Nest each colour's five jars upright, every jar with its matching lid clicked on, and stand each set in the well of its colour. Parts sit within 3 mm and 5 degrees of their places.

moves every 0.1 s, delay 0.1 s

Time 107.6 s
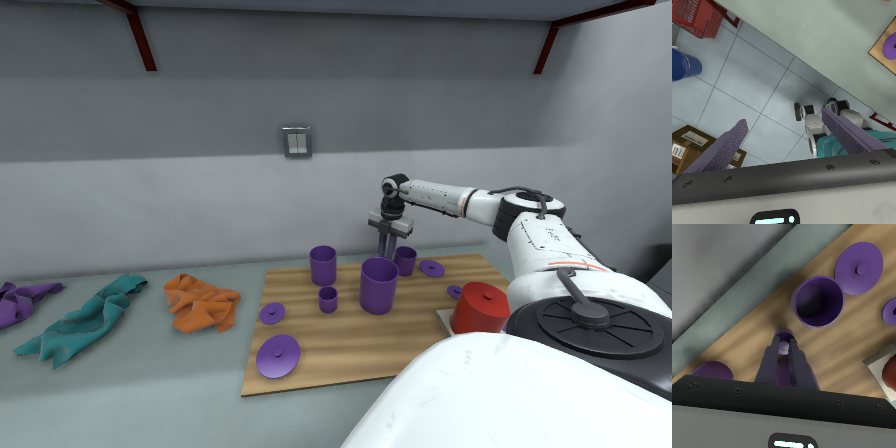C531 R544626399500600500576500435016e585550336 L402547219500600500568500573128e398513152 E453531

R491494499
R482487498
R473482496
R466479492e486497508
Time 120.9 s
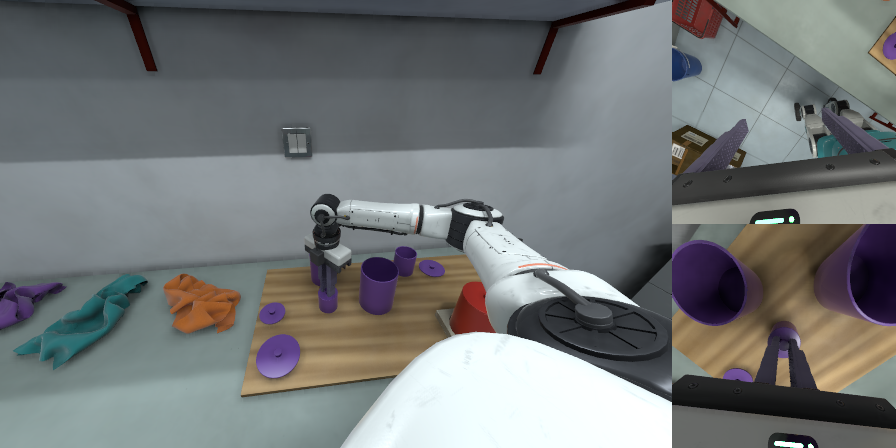C531 R497628367500600500571500430016e568558343 L402547219500600500568500573128e398513152 E453531

R500478499
R500480500
R500488501
hold
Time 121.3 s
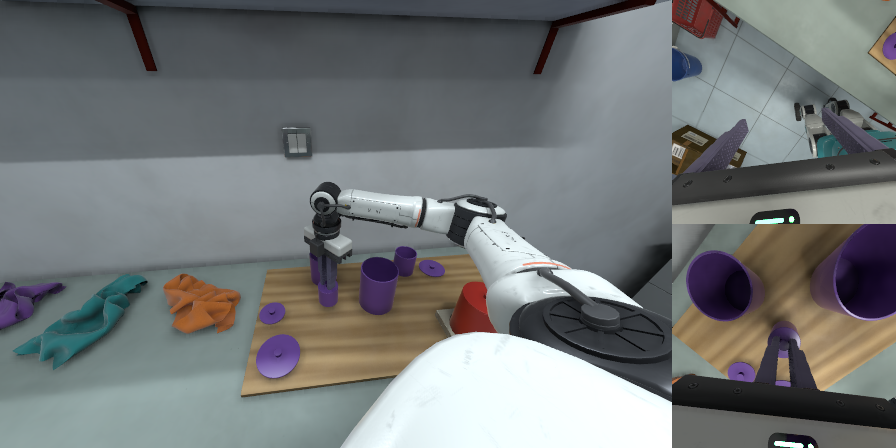C531 R497620367500600500571500429016e568556343 L402547219500600500568500573128e398513153 E453531

hold
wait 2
R501498501
R503495504
R506490508
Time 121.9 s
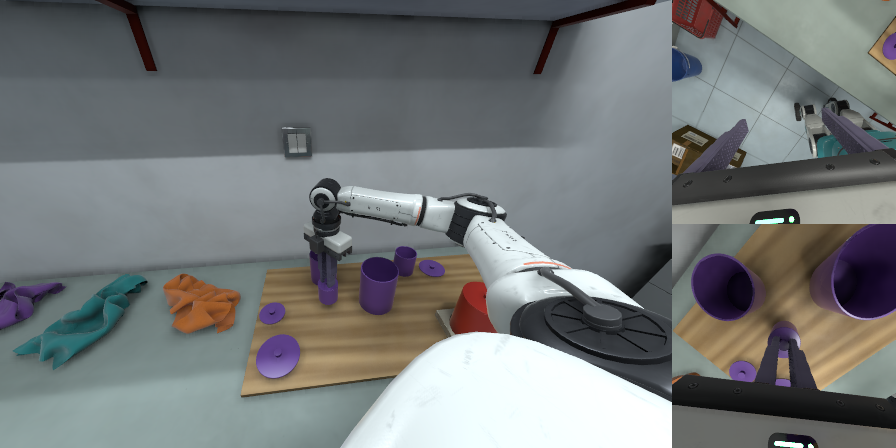C531 R497619367500600500571500430016e568556343 L402547219500600500568500573128e398513152 E453531

R509485512
R512480515
R514477517
R515476518
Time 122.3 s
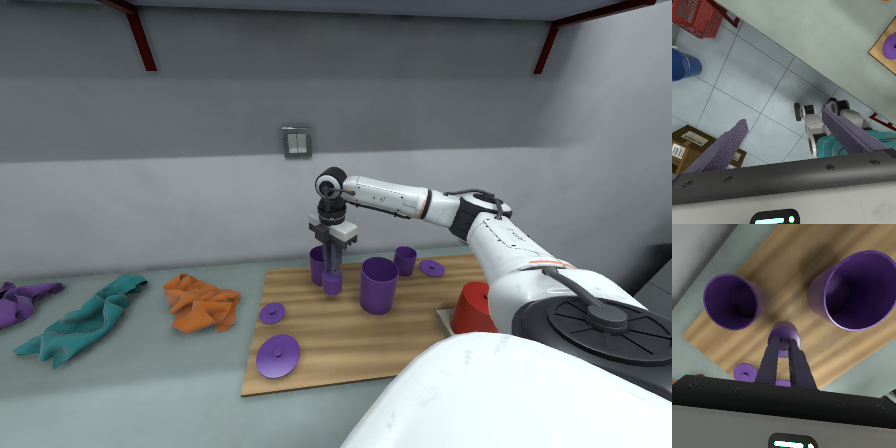C531 R501611373499600500571500429016e570553343 L402547219500600500568500573128e398513152 E453531

R516476519500501499500
R517475518
R518475518
R521476519
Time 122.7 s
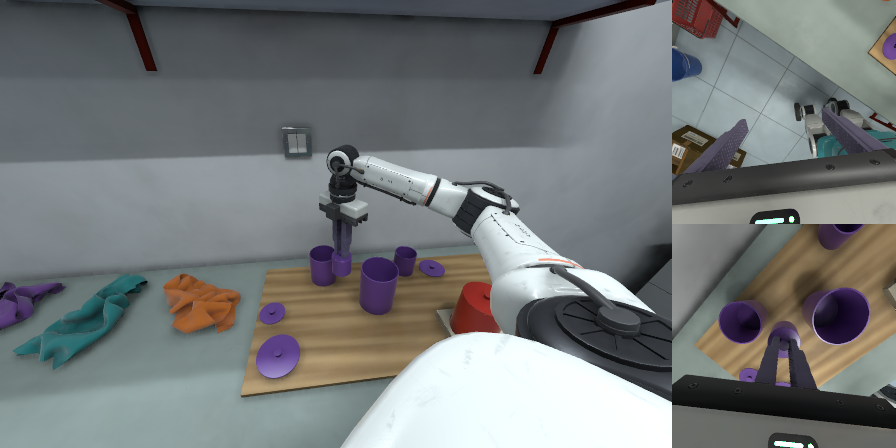C531 R508602380500600499570500429016e571550343 L402547219500600500568500573128e398513152 E453531

R524479521
R529486523
R534494524
R539502524
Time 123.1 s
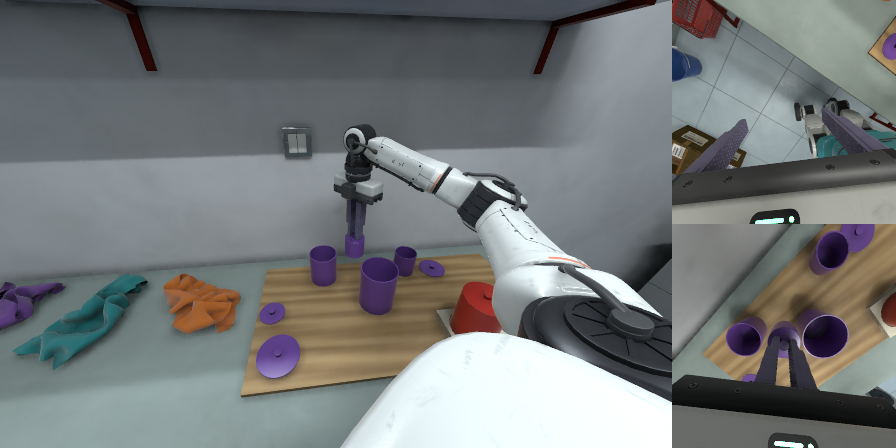C531 R520593390500600499570500429016e574547342 L402547219500600500568500573128e398513152 E453531

R542508524501501500500
R544513522
R545515519
R546514516
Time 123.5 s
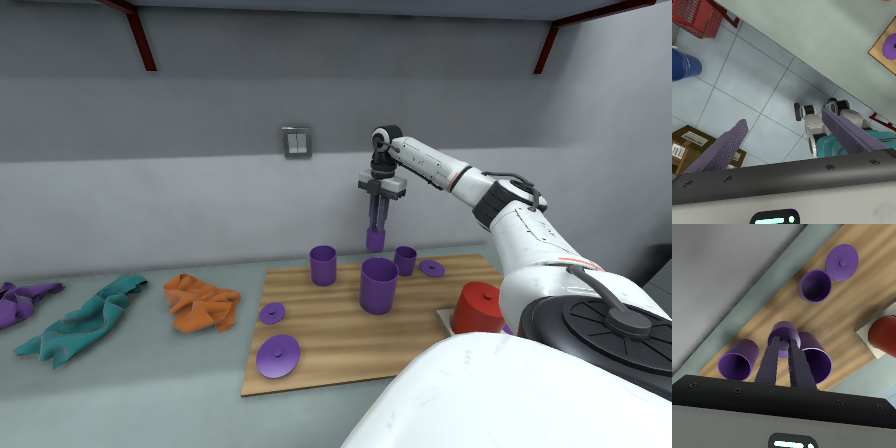C531 R536596399500600500570500428016e579547340 L402547219500600500568500573128e398513152 E453531

R546514514
R542513511
R536512508
R526508505500501499500
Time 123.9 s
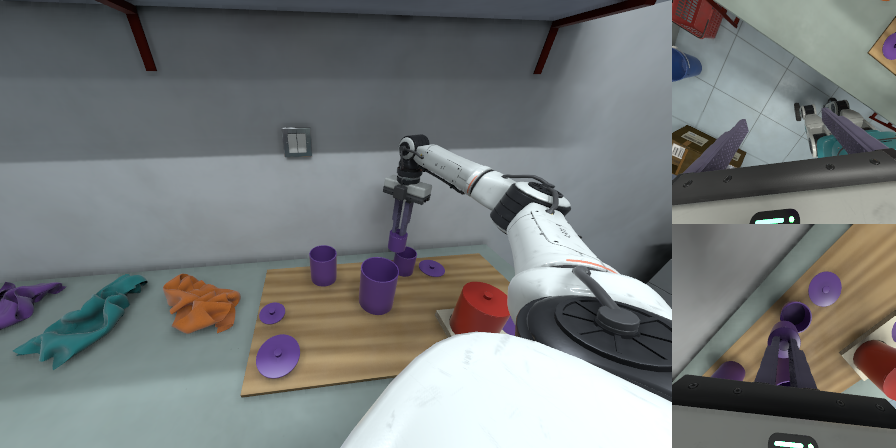C531 R556602405499600500570500428016e585546337 L402547219500600500568500573128e398513152 E453531

R516505502
R507502501
hold
hold
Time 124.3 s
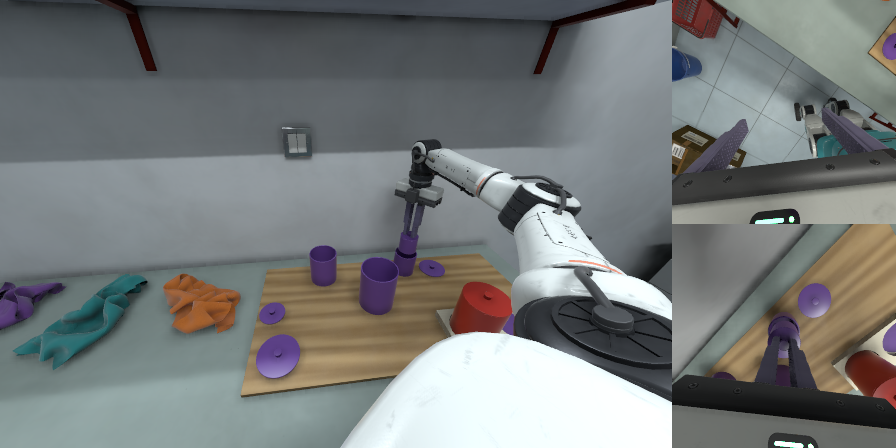C531 R564605406500600500569500428016e587546336 L402547219500600500568500573128e398513152 E453531

hold
R499502500
R499506500
R499513500
R499519500
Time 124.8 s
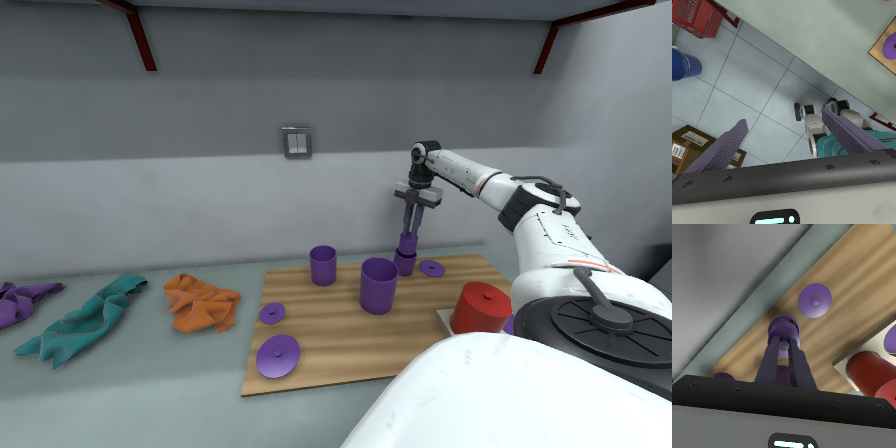C531 R564606406500600500569500428016e587546336 L402547219500600500568500573128e398513152 E453531

R500522500
R500523500
R500523500
R500523500
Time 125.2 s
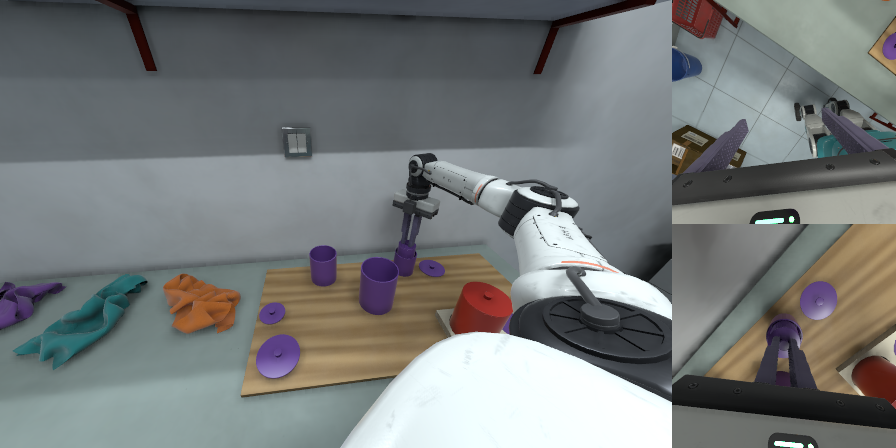C531 R564615406500600500569499428016e587548335 L402547219500600500568500573128e398513152 E453531

R500522500
R500521500
R500515500
R500509500
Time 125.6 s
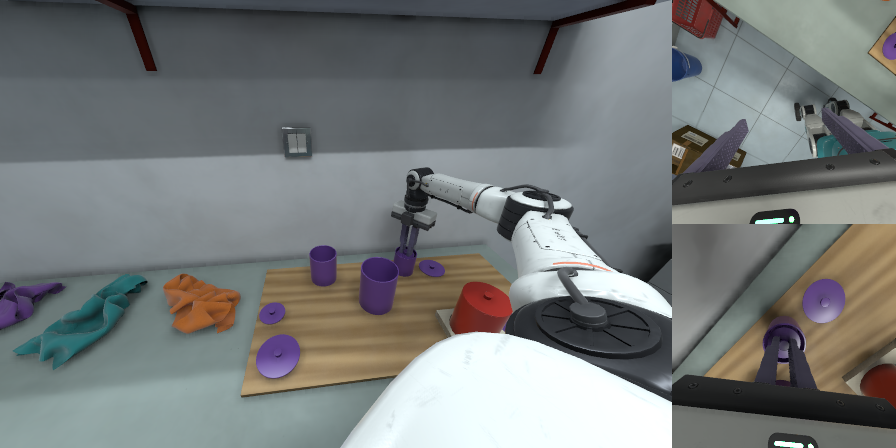C531 R564626406500600500569499428016e587550336 L402547219500600500568500573128e398513152 E453531

R500504500
hold
R500502500500500500500
hold
R500502500500500500516
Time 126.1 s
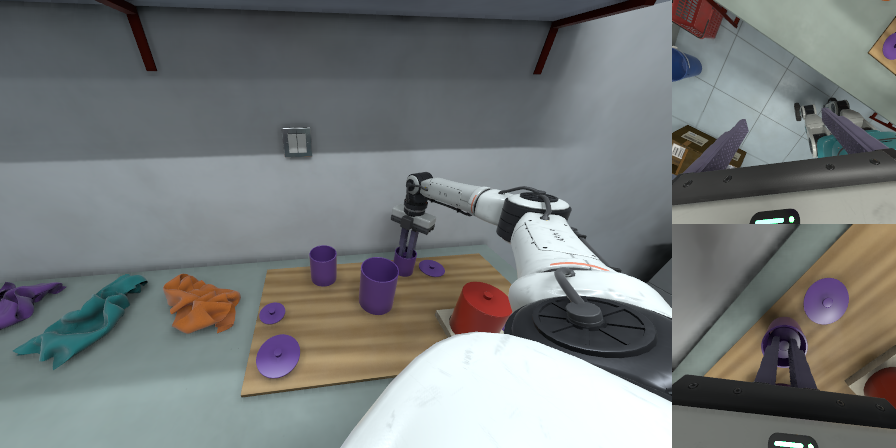C531 R564627406500600500569500428016e587550336 L402547219500600500568500573128e398513153 E453531

hold
hold
hold
hold
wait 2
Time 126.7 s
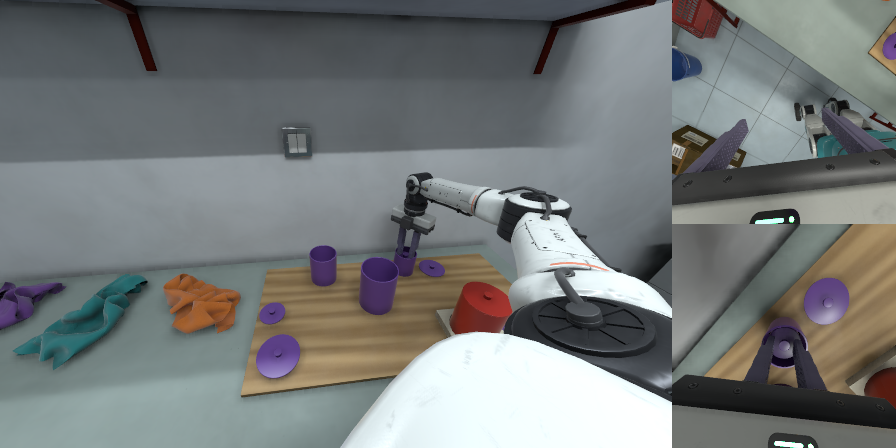C531 R564628406500600500569500428032e587550336 L402547219500600500568500573128e398513153 E453531

hold
R500495500
R500489500
R500477500
R499467500
R494459498
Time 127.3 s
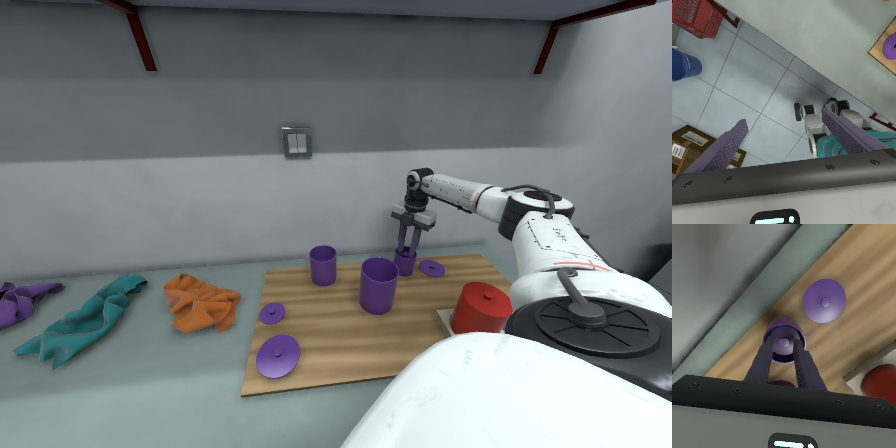C531 R564623406500600500569500428032e588549335 L402547219500600500568500573128e398513152 E453531

R487458494
R478461490
R470466487
R463473484
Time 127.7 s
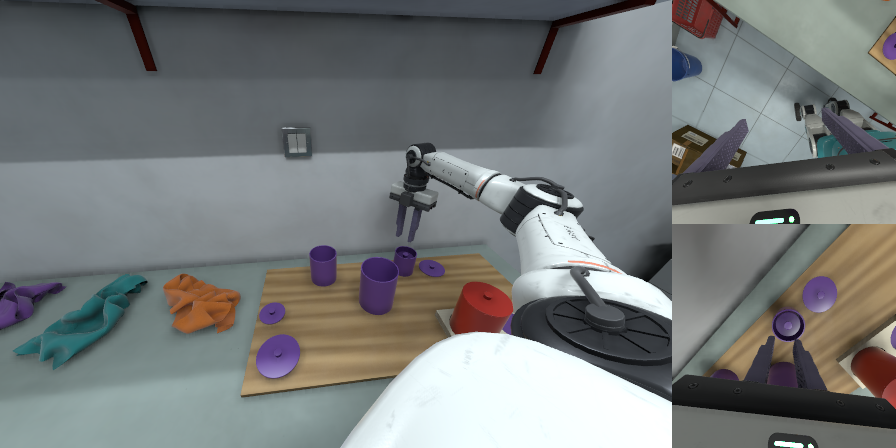C531 R558605404500600500569500428032e588546335 L402547219500600500568500573128e398513153 E453531

R459480482e491497506
R456488480
R454495479499499500500
R453499479
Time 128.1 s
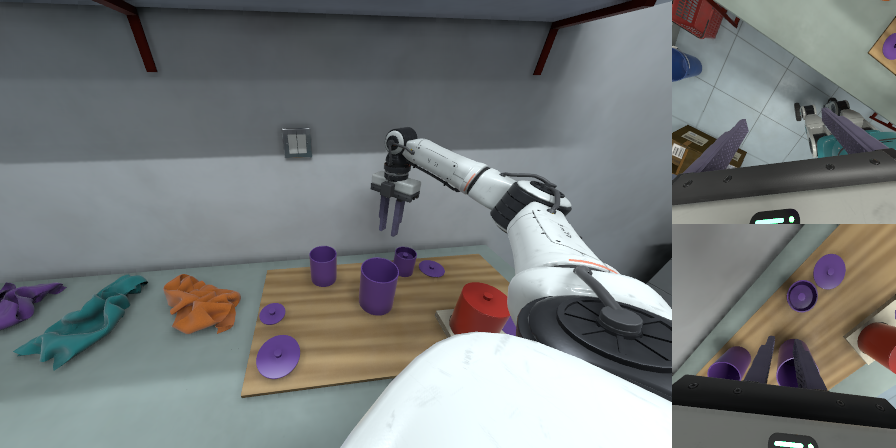C531 R541596396500600501569500428032e584546337 L402547219500600500568500573128e398514152 E453531

R452500479
R452500479
R453500479
R453501479500499501500e475502509
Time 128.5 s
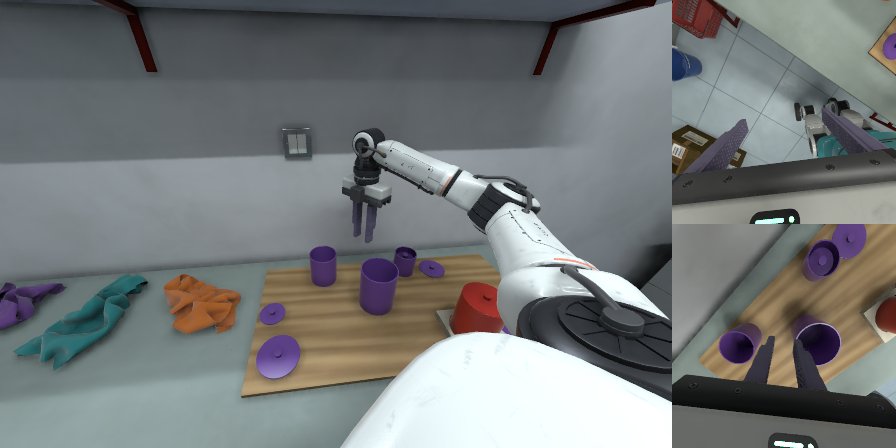C531 R520596387501600500570499428032e575549342 L402547219500600500568500573128e398514152 E453531

R453502479e474502508
R453504479e469504508
R453508479e469505506
R454513480
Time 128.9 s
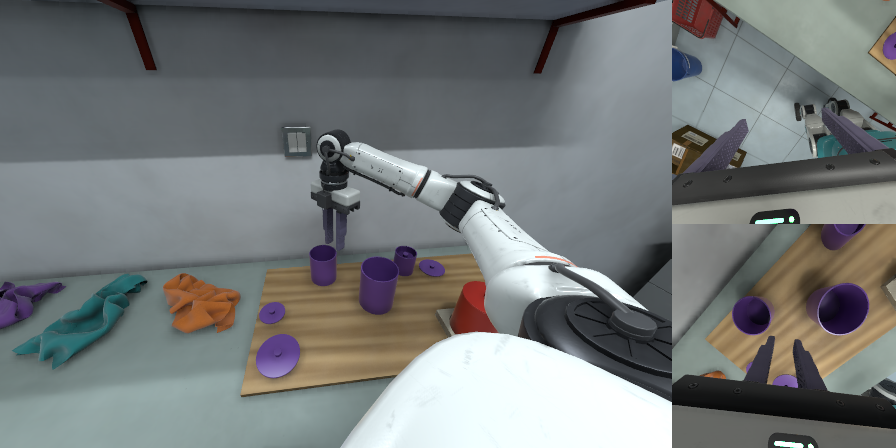C531 R499596378500600500570500429032e563549345 L402546219500600500568500573128e398513153 E453531

R456517481
R458521482
R460525482
R462530483
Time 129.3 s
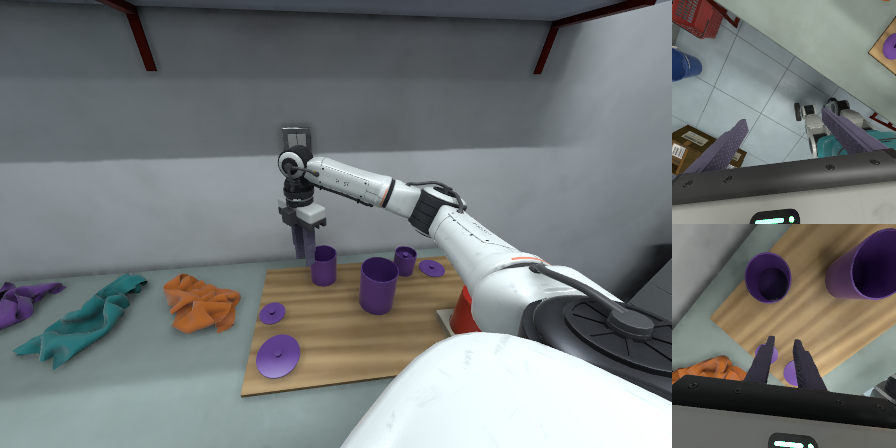C531 R477604369500600500570500429032e545554347 L402547219500600500568500573128e398513152 E453531

R463532484
R466534485
R470536486500499501500
R477535490
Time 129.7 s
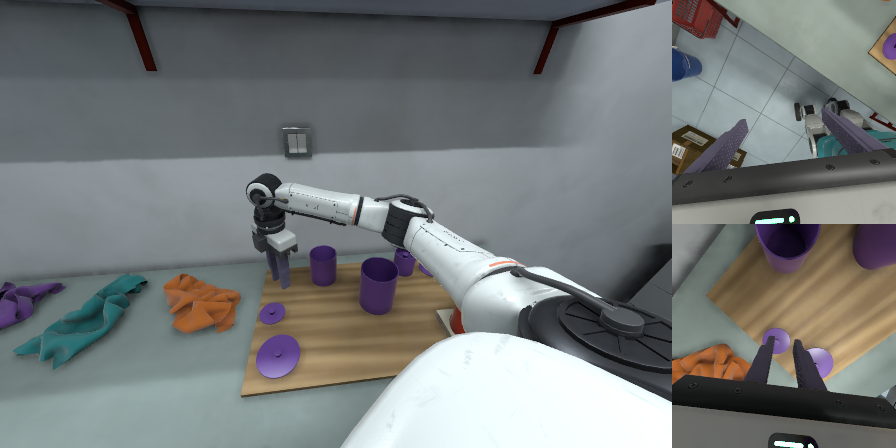C531 R463617363500600500570499429032e535559345 L402547219500600500568500573128e398513152 E453531

R485533493
R492525496
R497516499
R500508500
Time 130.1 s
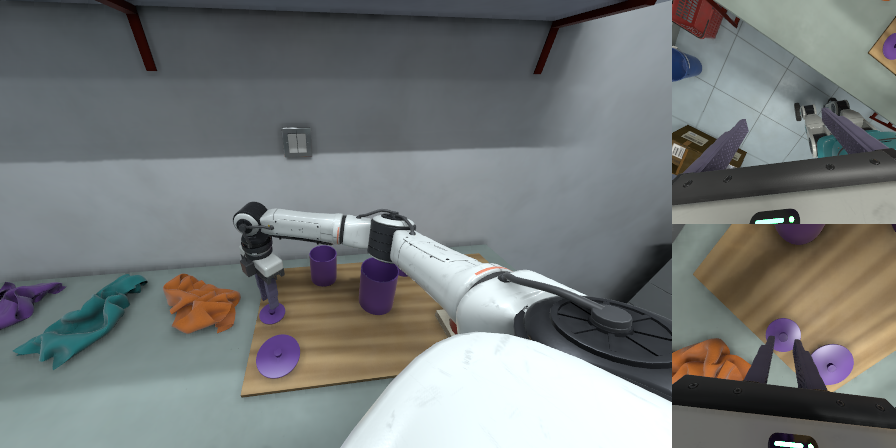C531 R456631360500600500571500429032e529564343 L402547219500600500568500573128e398513152 E453531

hold
hold
hold
R499503500
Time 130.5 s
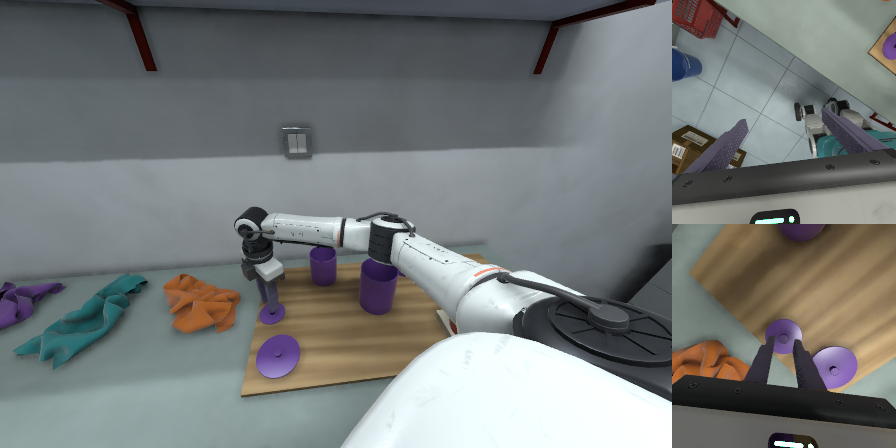C531 R456633360500600500571500429032e529565343 L402547219500600500568500573128e398513152 E453531

R499506500
R500512500
R500516500
R500514500
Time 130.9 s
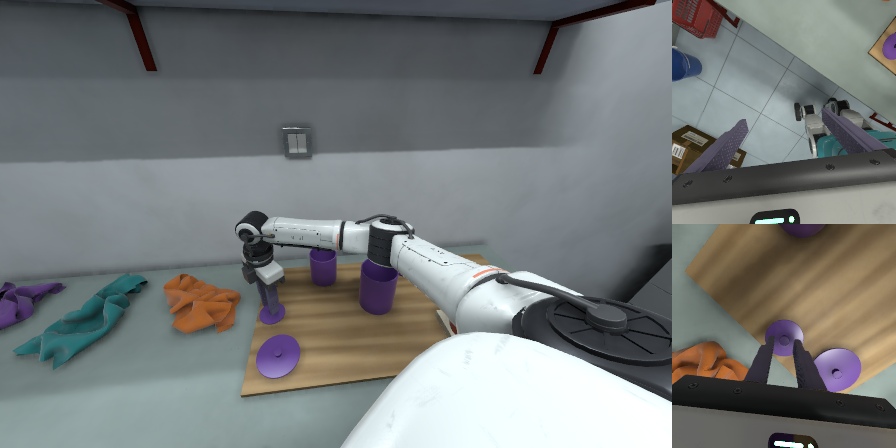C531 R456637360500600500571500429032e529566342 L402547219500600500568500573128e398513152 E453531

R500509501
hold
R500502500
hold
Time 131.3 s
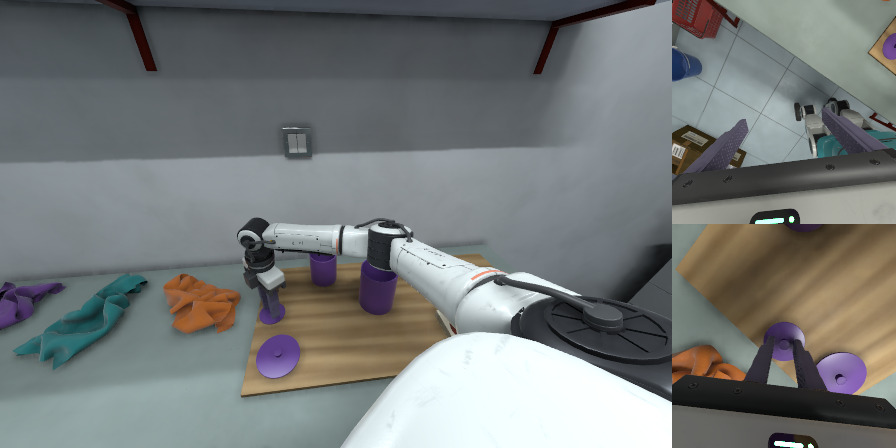C531 R456640360500600500571500429032e529568341 L402547219500600500568500573128e398513152 E453531

hold
R501500500500500500468
hold
hold
hold
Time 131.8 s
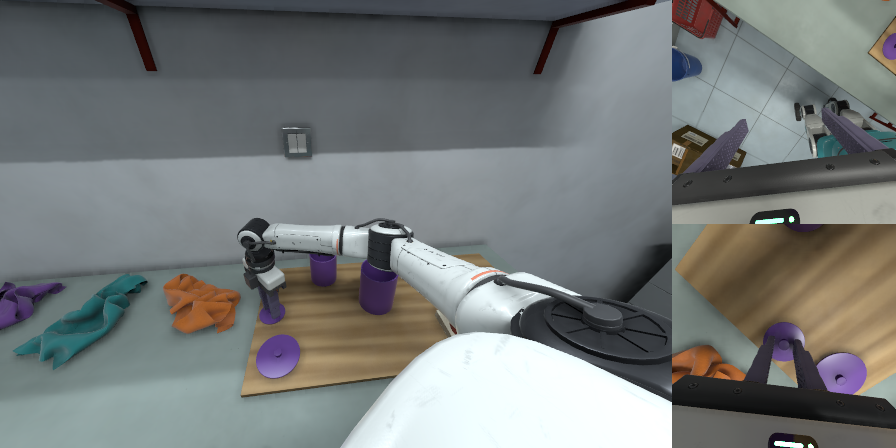C531 R456640360500600500571500429024e529568341 L402547219500600500568500573128e398513152 E453531

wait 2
R500499500
R500495500
R502490501
R508482504
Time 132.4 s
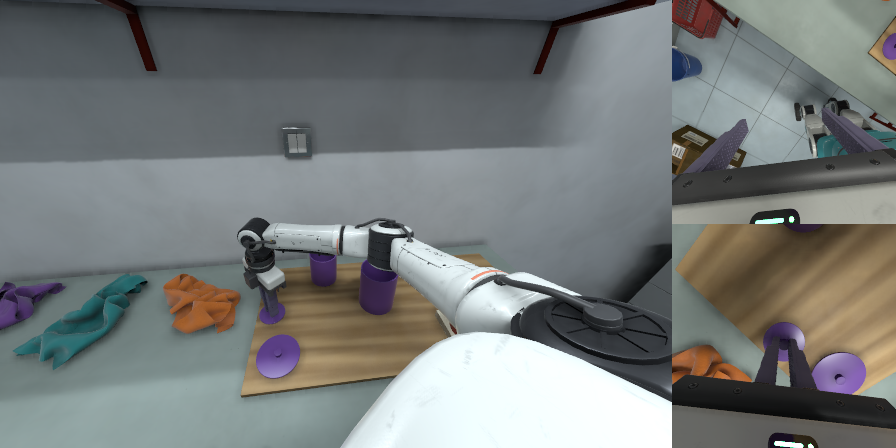C531 R456639360500600500571500430016e529567342 L402547219500600500568500573128e398513152 E453531

R516474507
R524469511
R531469514
R536468515
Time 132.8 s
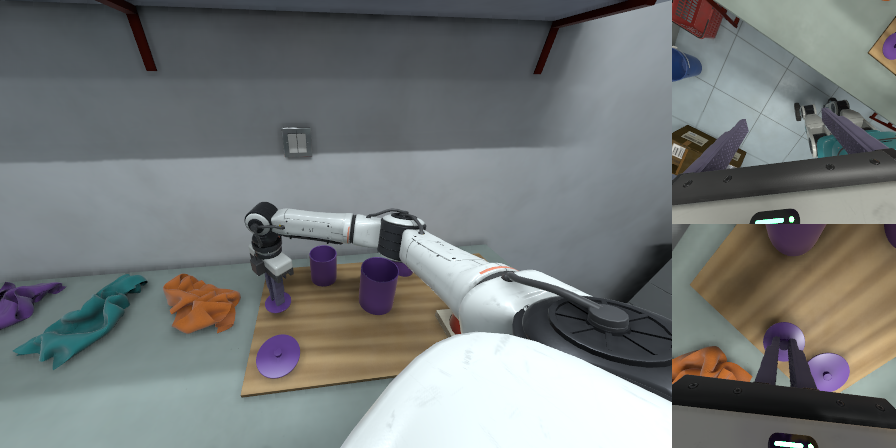C531 R462629363499600500571501429016e536564344 L402547219500600500568500573128e398513152 E453531

R537469516500500499500
R538470517
R538470517
R539473517
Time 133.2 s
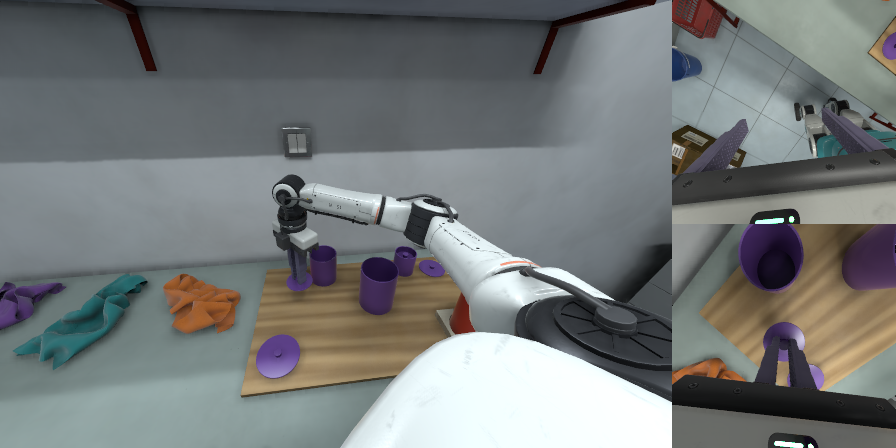C531 R479615370499600501571501430016e550557346 L402547219500600500568500573128e398513152 E453531

R540477518
R543481519
R545485519
R545488520
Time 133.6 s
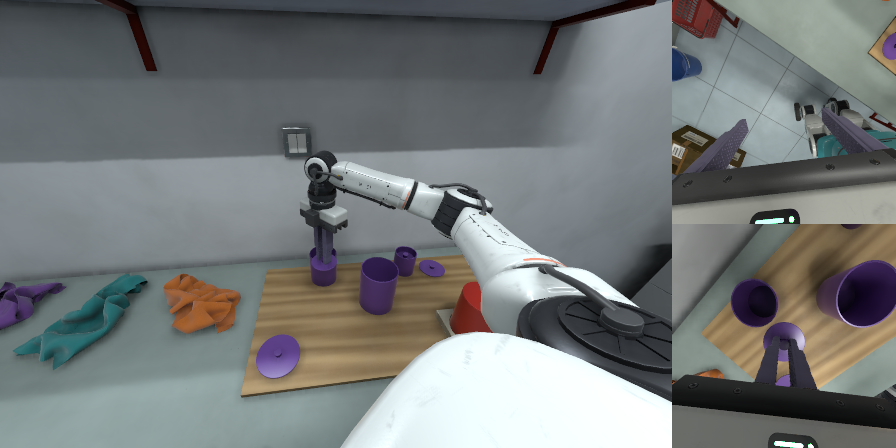C531 R497605377500600500571500430016e563552345 L402547219500600500568500573128e398513152 E453531

R546492520
R546495521
R547498521
R547500521
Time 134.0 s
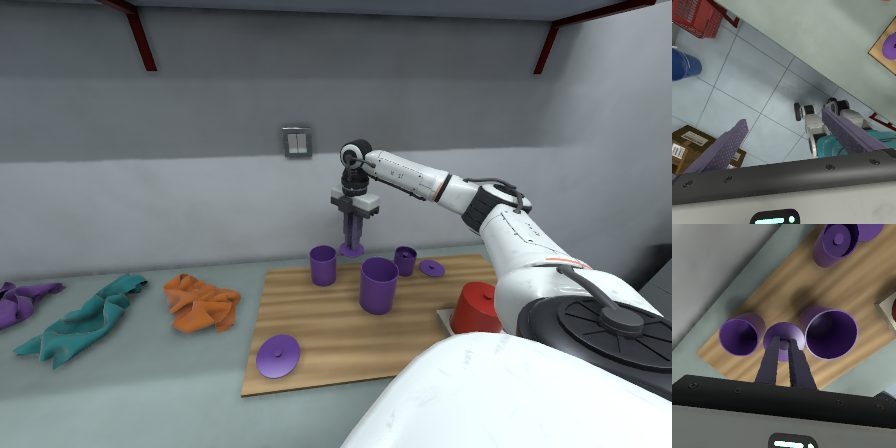C531 R517601386499600500571500430016e576549341 L402547219500600500568500573128e398513152 E453531

R546501520
R546503520
R546507520
R545512520
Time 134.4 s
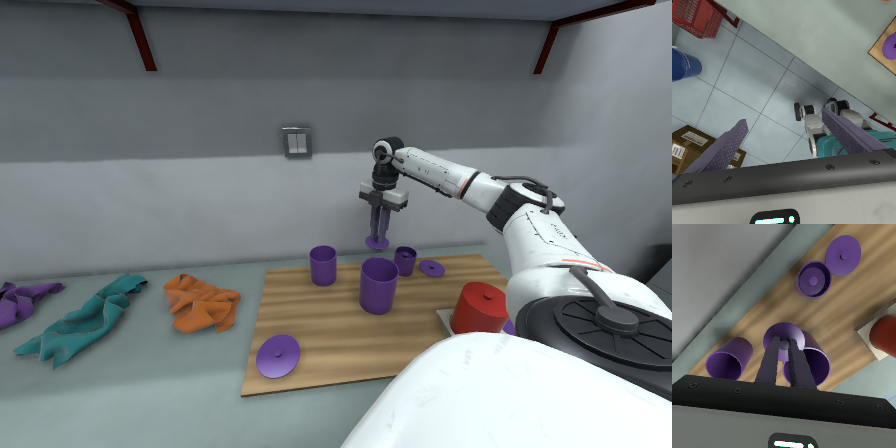C531 R537602395500600500571500430016e584547337 L402547219500600500568500573128e398513152 E453531

R543515520
R539516518
R535515515
R525510511
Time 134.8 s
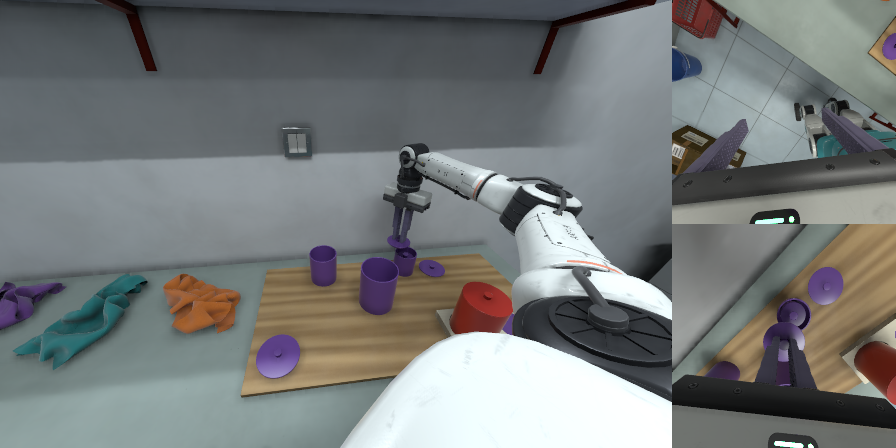C531 R556608403499600500571500430016e588547335 L402547219500600500568500573128e398513152 E453531

R515506507
R507503503
hold
hold
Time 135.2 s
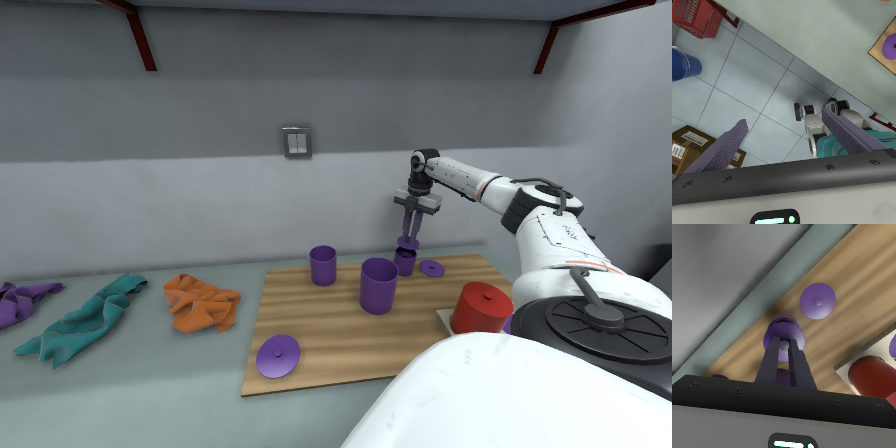C531 R564611406500600500571500430016e588547335 L402547219500600500568500573128e398513152 E453531

hold
R499515500
R499529501
R500526501
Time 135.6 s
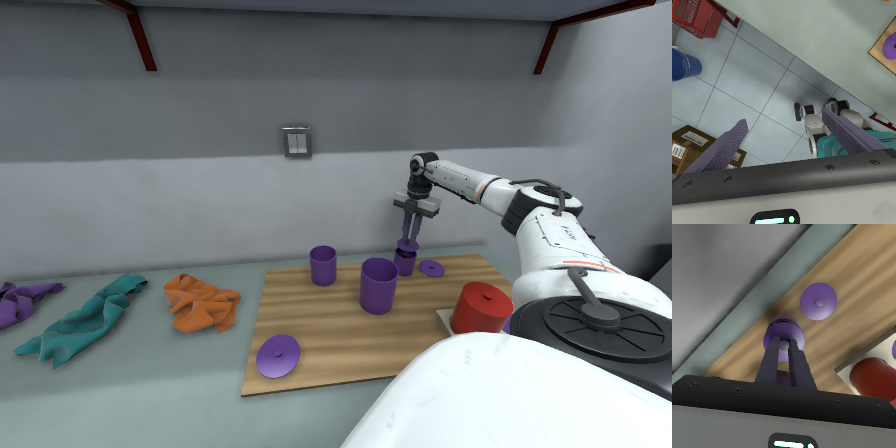C531 R564615406500600500571500430016e588547335 L402547219500600500568500573128e398513153 E453531

R500515500
R500510500
R500509500
R500512500
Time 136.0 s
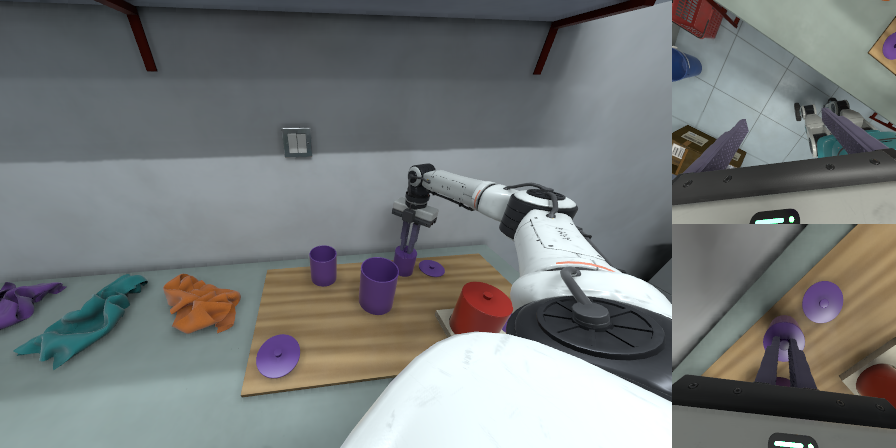C531 R564621407500600501571501429016e588549336 L402547219500600500568500573128e398513153 E453531

R500515500
R500515500
R500513500
R500506500
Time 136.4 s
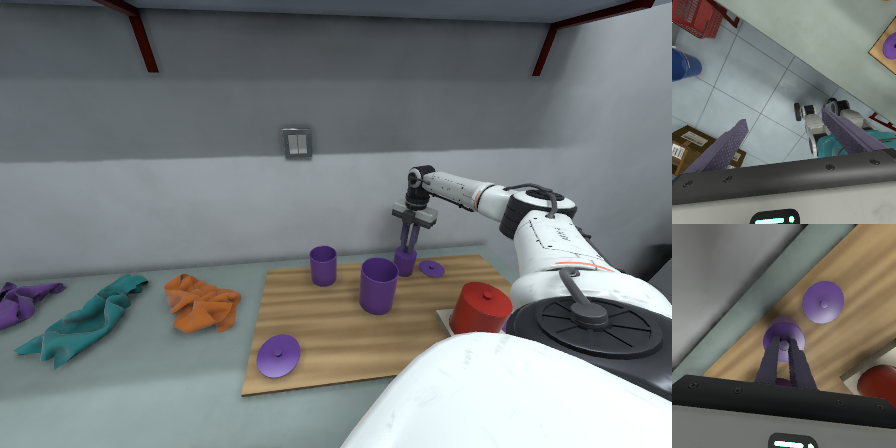C531 R564622407500600501571501429016e588549336 L402547219500600500568500573128e398513153 E453531

R500498500
R500488500
R500478500
R500474500
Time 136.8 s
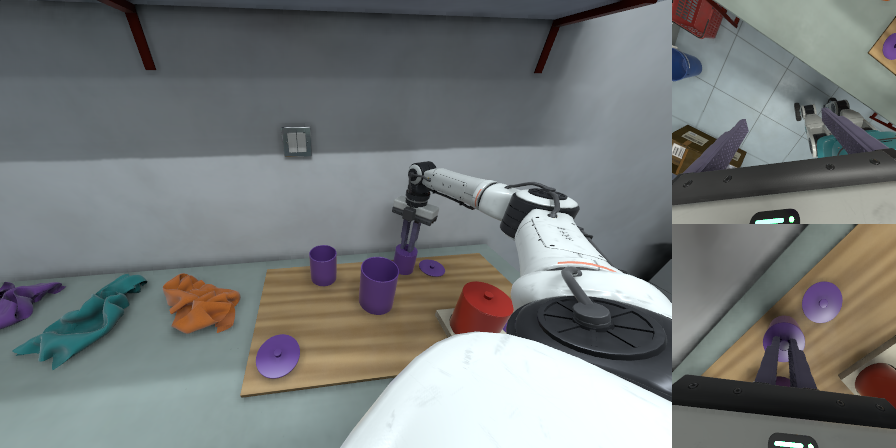C531 R564619406500600500571500430016e588548335 L402547219500600500568500573128e398513152 E453531

R500477500
R500486500
R500495500
hold
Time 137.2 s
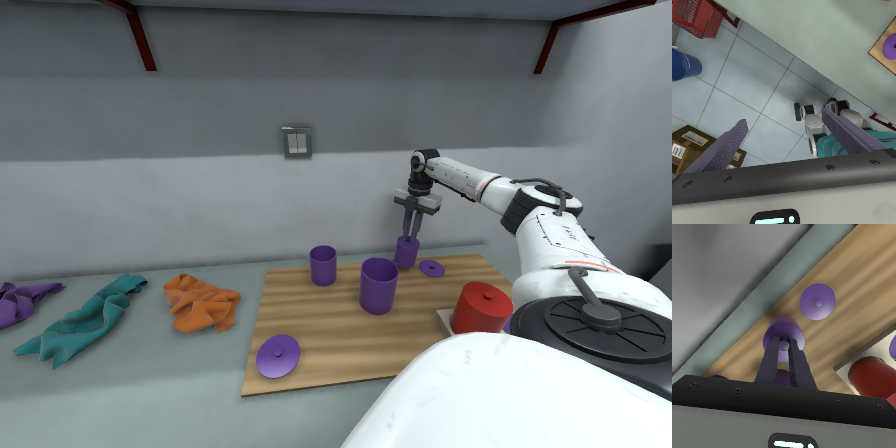C531 R564611406500600500571500429016e588547335 L402547219500600500568500573128e398513152 E453531

hold
hold
R495498499
R489495498
R480490497
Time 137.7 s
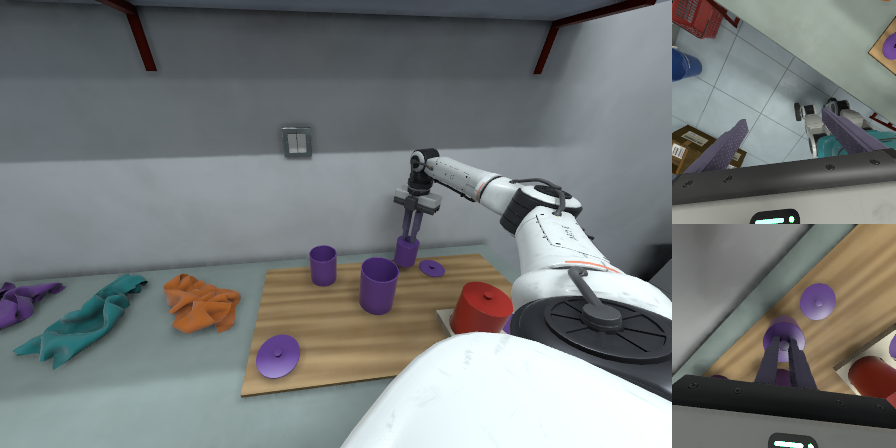C531 R563611406500600500571500429016e588547335 L402547219500600500568500573128e398513152 E453531

R471486496
R462483495
R457481495
R455479495500499500500e477499512
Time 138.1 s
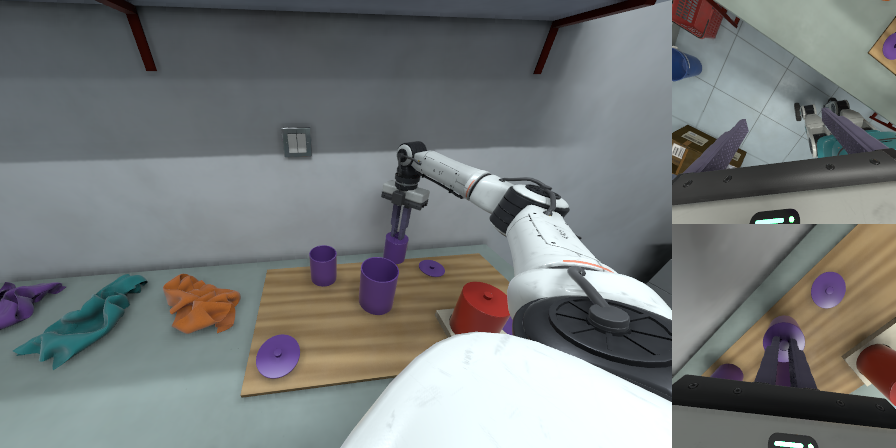C531 R551605405500600500571500429016e584548338 L402547219500600500568500573128e398513152 E453531

R454479494e475496512
R454481494
R454483494
R453486494
